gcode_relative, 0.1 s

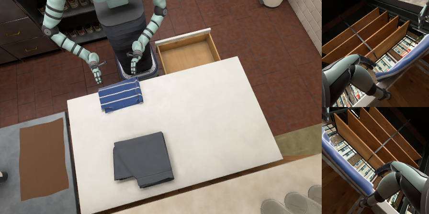R 474 -263 849, 90 5 -43, 43 3 90, 75, tips 12 -5 104, 18 83 105, 3 83 105. L 479 -33 855, 85 -29 -45, -42 15 -89, 72, tips 12 3 104, 18 -82 105, 3 -82 105. Base. Camera 1081 6 1943, -28 5 -96, 30 95 -4

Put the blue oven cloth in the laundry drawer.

T1 G91 G1 X2.1 Y0.0 Z-0.8 A-0.1 B-0.3 C-0.2 S75.7
T1 M100 (middle) 0.0 1.4 0.0
T2 G91 G1 X2.2 Y-1.3 Z-0.1 A-0.2 B-0.1 C0.3 S72.6
T2 M100 (thumb) -0.1 1.0 0.0
